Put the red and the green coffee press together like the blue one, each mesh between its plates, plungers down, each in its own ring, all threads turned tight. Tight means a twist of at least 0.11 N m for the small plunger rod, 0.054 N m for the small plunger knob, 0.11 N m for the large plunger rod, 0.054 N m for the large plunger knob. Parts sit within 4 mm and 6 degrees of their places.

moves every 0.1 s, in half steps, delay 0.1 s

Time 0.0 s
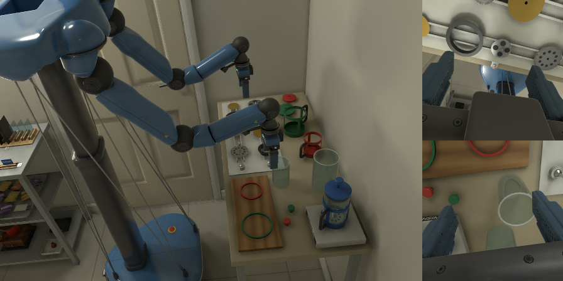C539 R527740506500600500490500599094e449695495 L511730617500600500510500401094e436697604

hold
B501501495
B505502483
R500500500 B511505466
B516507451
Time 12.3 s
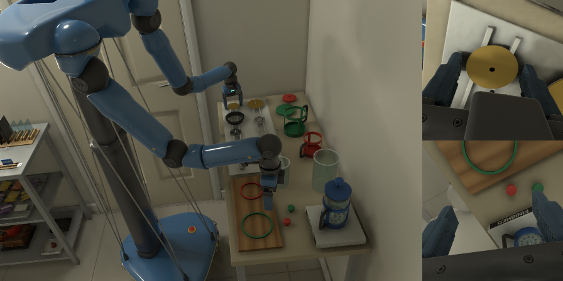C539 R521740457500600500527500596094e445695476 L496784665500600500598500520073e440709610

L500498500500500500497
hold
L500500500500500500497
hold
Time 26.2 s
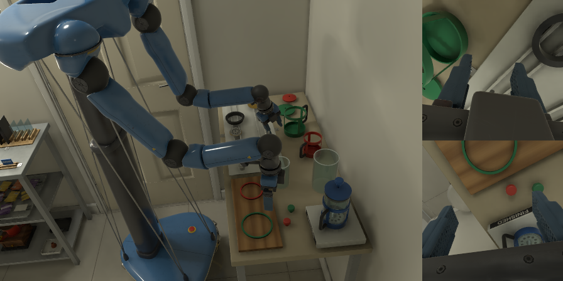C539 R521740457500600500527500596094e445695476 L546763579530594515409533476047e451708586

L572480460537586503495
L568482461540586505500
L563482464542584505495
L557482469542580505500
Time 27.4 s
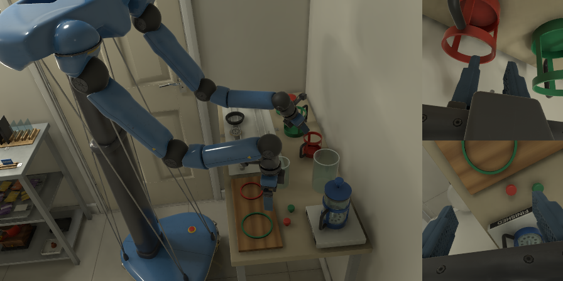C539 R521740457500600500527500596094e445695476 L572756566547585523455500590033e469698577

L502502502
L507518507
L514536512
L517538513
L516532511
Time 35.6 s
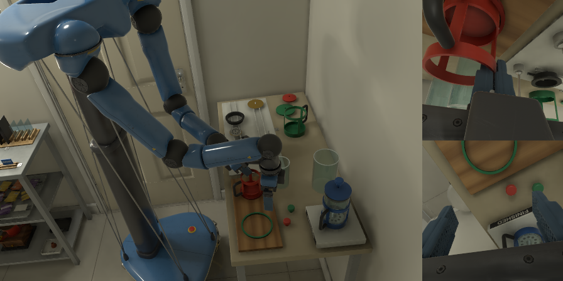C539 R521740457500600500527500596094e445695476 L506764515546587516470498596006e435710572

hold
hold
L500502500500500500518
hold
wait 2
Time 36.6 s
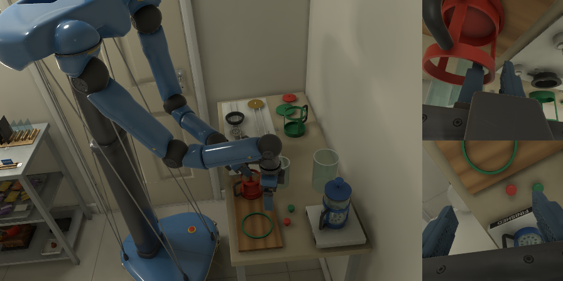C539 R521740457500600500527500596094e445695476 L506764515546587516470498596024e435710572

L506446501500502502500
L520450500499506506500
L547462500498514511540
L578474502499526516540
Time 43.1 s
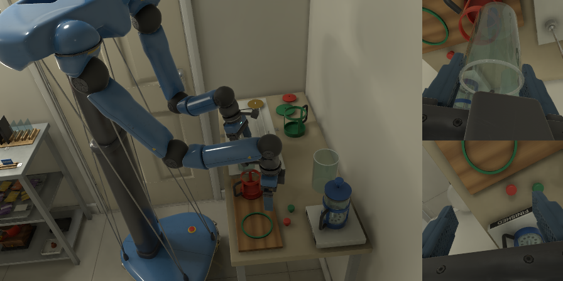C539 R521740457500600500527500596094e445695476 L505731514526596486548500588071e440709574

L514496453500500502500
L516500454503500506500
L515508469506500509500
L510514486506500511500
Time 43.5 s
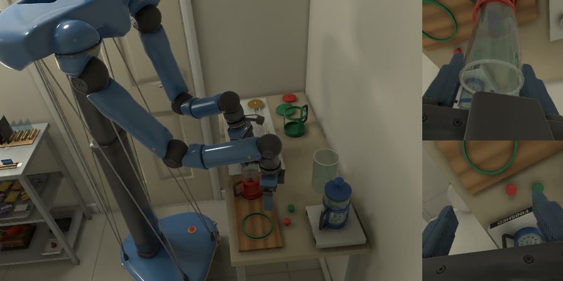C539 R521740457500600500527500596094e445695476 L508732505522597488548500588071e446706566

L506518497503500508500
L502520502
L500514502
L502506500
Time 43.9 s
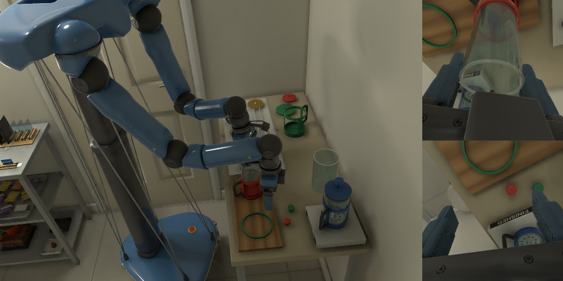C539 R521740457500600500527500596094e445695476 L509736504518598490548500588071e447705565

L504504497
L500506500500500498500
L491508504494500491500
L485508509491500485500
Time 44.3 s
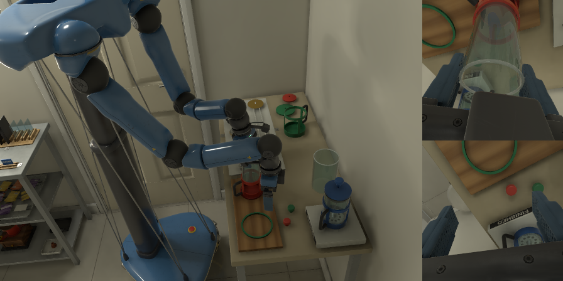C539 R521740457500600500527500596094e445695476 L510738504520597489548500588071e447705565

L487502508494500489500
hold
hold
hold
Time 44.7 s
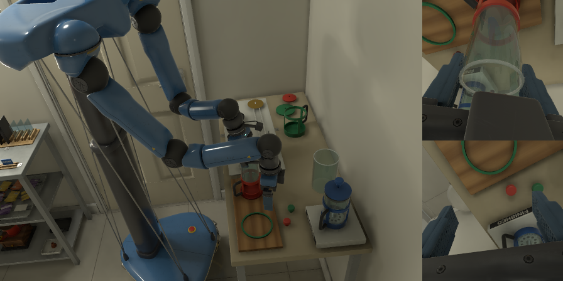C539 R521739457500600500527500596094e445695476 L507738505526595486548500588071e442708570

hold
hold
L498524500
L498550500
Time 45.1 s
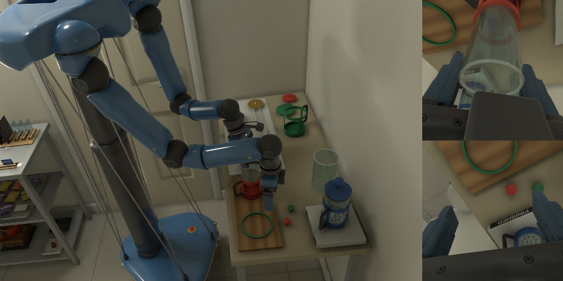C539 R521740457500600500527500596094e445695476 L508741505526596486548500588071e442708570

L498562500
L500558500
L500546500
L500532500
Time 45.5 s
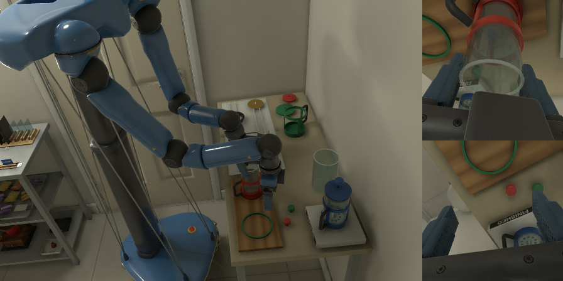C539 R521740457500600500527500596094e445695476 L508753505526596486548500588071e440709572

L498520500
L498514500
hold
hold
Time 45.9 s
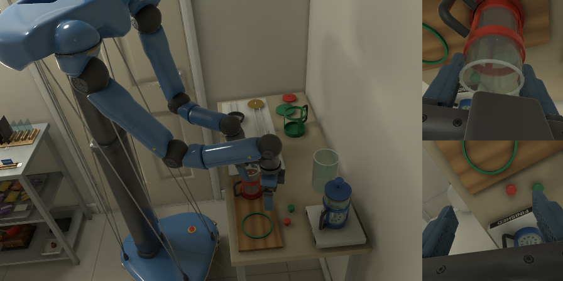C539 R521740457500600500527500596094e445695476 L508757505526596486548500588071e439709572

L500502502
hold
L500502500500500500512
hold
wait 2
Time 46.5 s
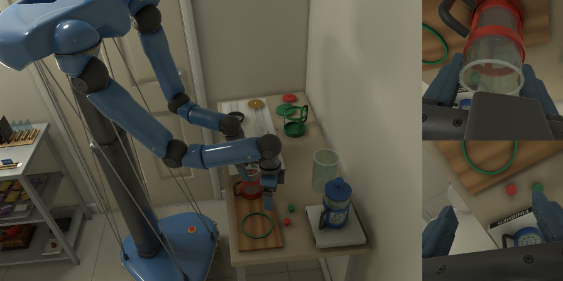C539 R521740457500600500527500596094e445695476 L508757505526596486548500588078e439709572

hold
hold
L498496502
L493474505
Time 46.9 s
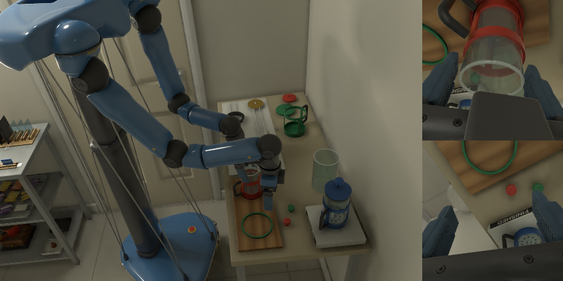C539 R521740457500600500527500596094e445695476 L508757505526596486548500588083e439709573

L487452506
L487444508500498500500
L495448515500494502500
L522470531498476511500
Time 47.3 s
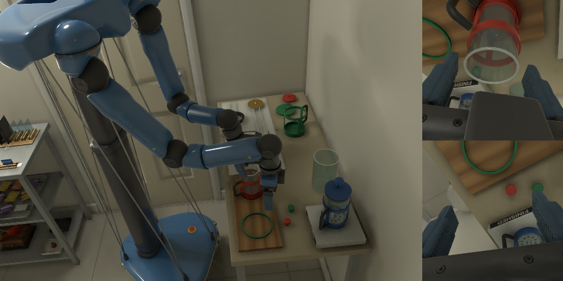C539 R521740457500600500527500596094e445695476 L505747507526596486547500588083e439709573

L550496550497458517460
L558512571496444521460
L549518589496434523460
L523524602500430522500
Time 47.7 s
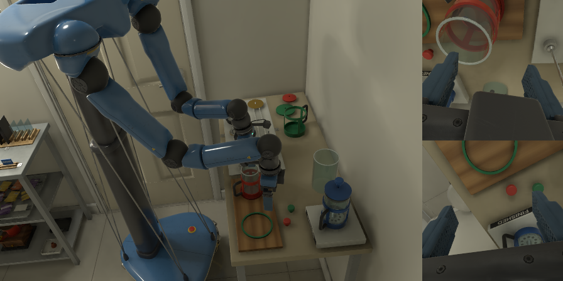C539 R521740457500600500527500596094e445695476 L515746519517598491513507599082e445708574

L494528603504432522460
L472530591503440518473
L461530576504448513500
L463526556506460511500
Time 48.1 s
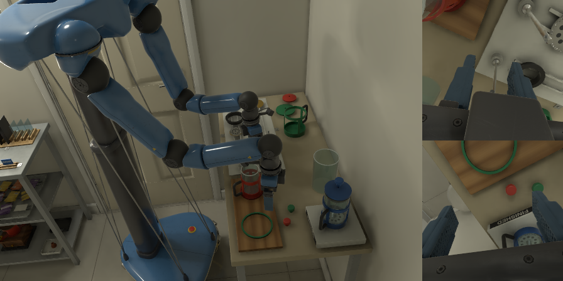C539 R521740457500600500527500596094e445695476 L513753541505600497464505593034e441710582

L472520536505472507500
L485510517503486504500
hold
L500500500
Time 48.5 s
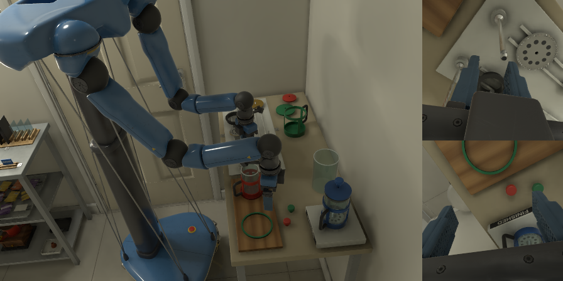C539 R521740457500600500527500596094e445695476 L508756547500600500447500585034e438711584

hold
L496500499
L480502491
L463504484
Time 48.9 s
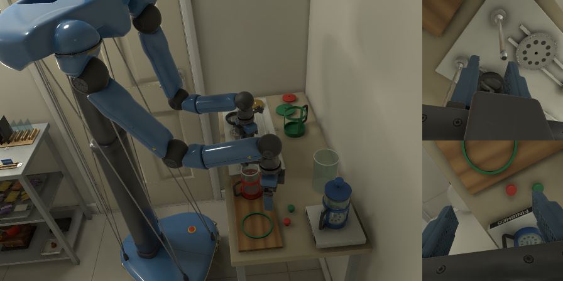C539 R521740457500600500527500596094e445695476 L507757547500600500448500585034e437711584

L460504481
L466504482
L481500487
L493500497
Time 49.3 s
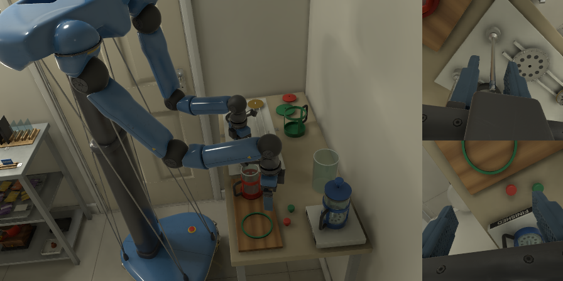C539 R521740457500600500527500596094e445695476 L500757543500600500448500585034e433712585

hold
L500500500500500500466
hold
hold
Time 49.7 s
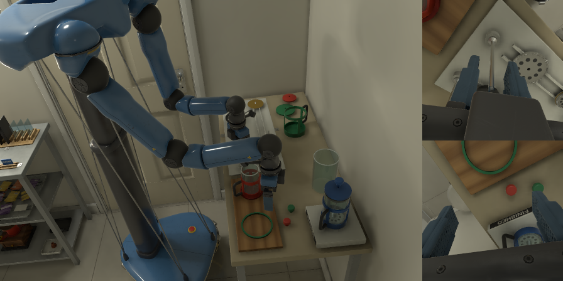C539 R521740457500600500527500596094e445695476 L499758543500600500448500585033e433712585

hold
hold
hold
L500496502
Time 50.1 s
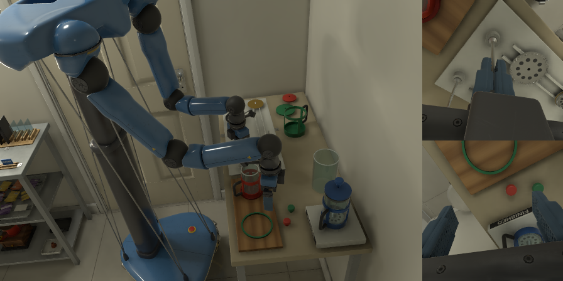C539 R521740457500600500527500596094e445695476 L499757543500600500448500585005e433712585

L500480500
L500464500
L500456500
L500460500
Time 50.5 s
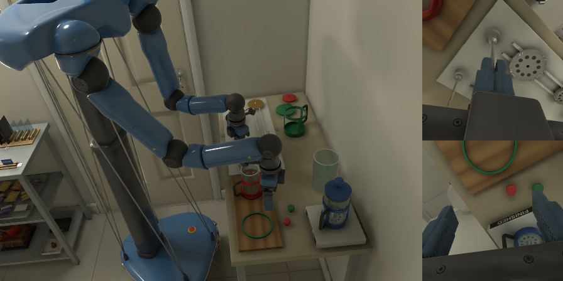C539 R521740457500600500527500596094e445695476 L499752543500600500448500585005e434712585

L500476500
L500492500
hold
hold
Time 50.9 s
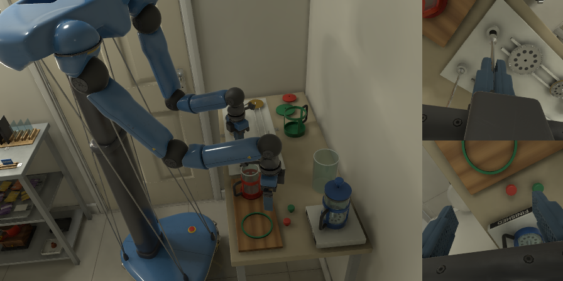C539 R521740457500600500527500596094e445695476 L499748543500600500448500585005e434711584

L499500508495482495500
L502500520492462489500
L501498538490446488500
L498500557490436490500
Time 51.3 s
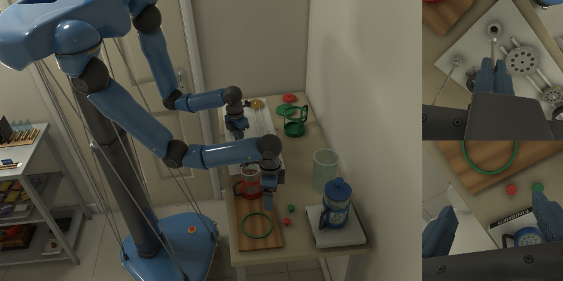C539 R521740457500600500527500596094e445695476 L500748547507600496428508569005e429712588

L497502574491430494500
L498500580493428495500
L499500584493426497500
L498502588494426499500
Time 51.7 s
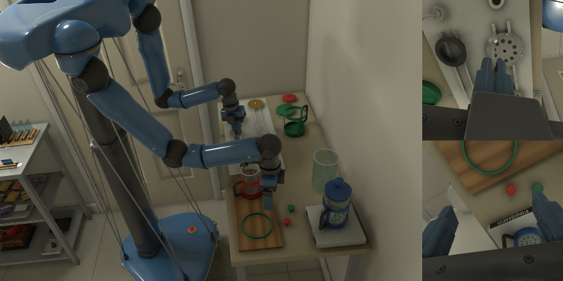C539 R521740457500600500527500596094e445695476 L499748565514599495403514520005e419713593

L498502588494428501500
L496502588496428503500
L496500588496426503500
L495500586495426505500
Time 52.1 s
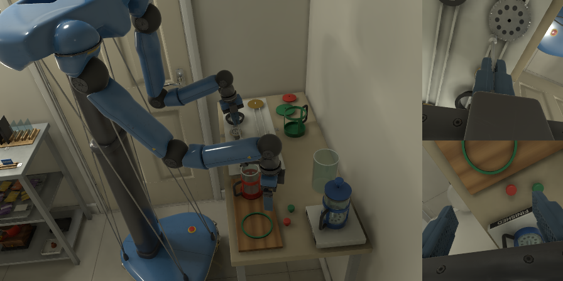C539 R521740457500600500527500596094e445695476 L498749584514599498407513464005e413712593

L495502584495428507500
L496502578498428509500
L496502566498432511500
L495500552496440513500
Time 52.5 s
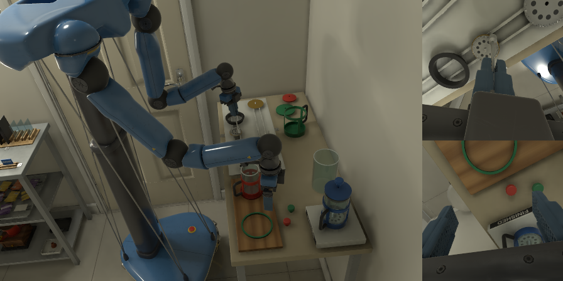C539 R521740457500600500527500596094e445695476 L497749601508600501439506421005e416712591

L496500533496456513500
L497500517498472513500
L497498505499486506500
L498498500500496502500
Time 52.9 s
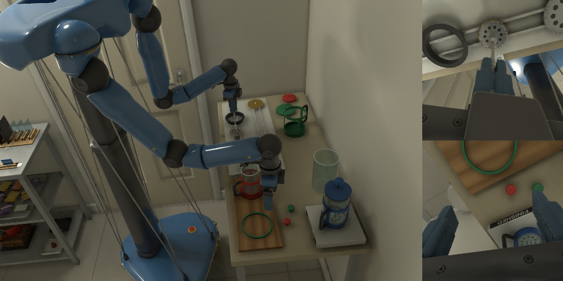C539 R521740457500600500527500596094e445695476 L496749606500600500460500408005e421713592

hold
L500500500500500500500
hold
L500504500
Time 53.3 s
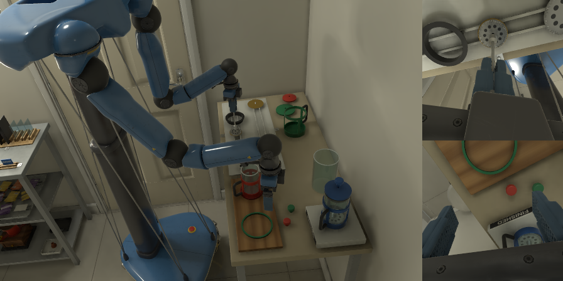C539 R521740457500600500527500596094e445695476 L496749606500600500460500408005e421713592

L500508500
L498508500
L498508500
L500512500
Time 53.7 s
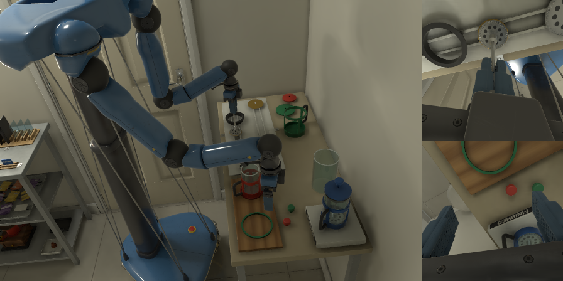C539 R521740457500600500527500596094e445695476 L496751606500600500460500408005e420713592

L500514500
hold
hold
L500506500500542500500
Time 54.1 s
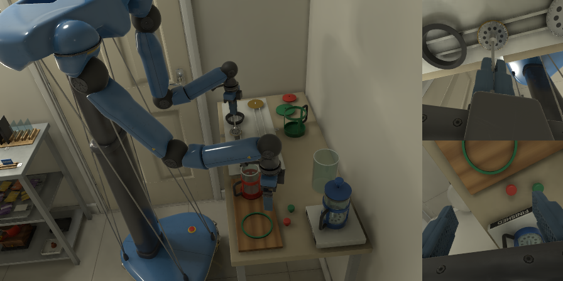C539 R521740457500600500527500596094e445695476 L496753606500600500460500408005e420713592

L500506500500584500500
L500506500500598500500
L498506500500600500500
L498506500500602500500
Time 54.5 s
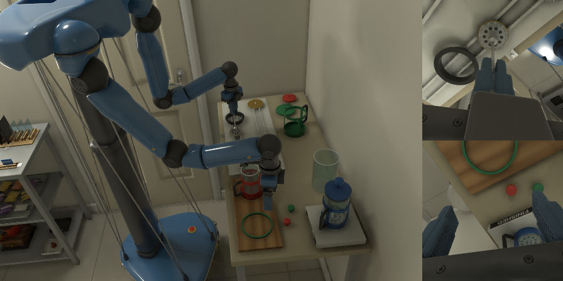C539 R521740457500600500527500596094e445695476 L496753606500600500411500454005e420713592

L498506500500602500500
L500506500500602500500
L500506500500602500500
L498506500500602500500
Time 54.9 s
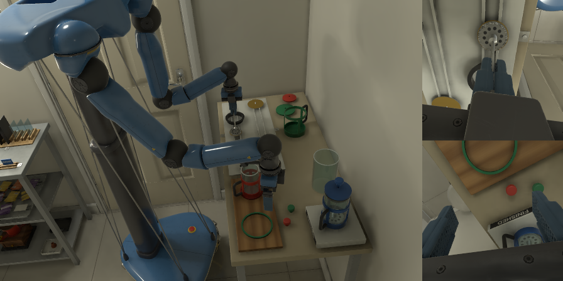C539 R521740457500600500527500596094e445695476 L496753606500600500404500529005e420713592

L498506500500600500500
L498506500500600502500
L500506500500594502510
L498506500500560500508
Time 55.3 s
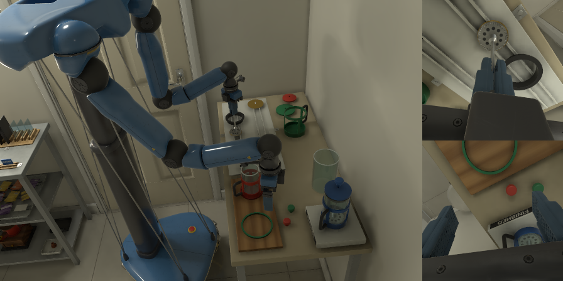C539 R521740457500600500527500596094e445695476 L496753606500600500449500586005e420713592

L498506500500522500500
hold
hold
hold
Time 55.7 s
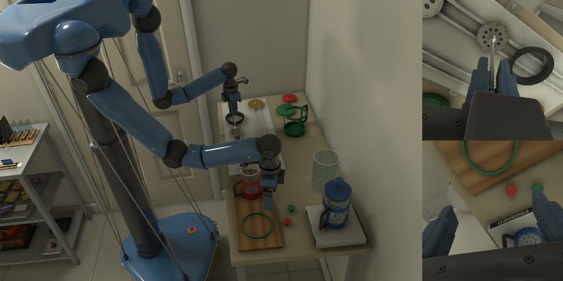C539 R521740457500600500527500596094e445695476 L496754606500600500457500590013e419713591

L500498500500492500500
L500498500500450500500
L500498500500406500500
L500498500500386500500
